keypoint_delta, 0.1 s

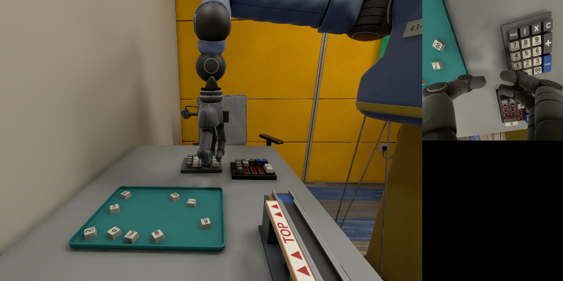R 1 229 538, 1 100 1, 28 -1 96, 24, tips 0 -24 159, 15 22 160, -15 22 160. Base. Camera 286, 0 29 96, 100 1 0

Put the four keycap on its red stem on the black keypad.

R442499474493500495504501501t500500500i500500500m500500500 B500500500
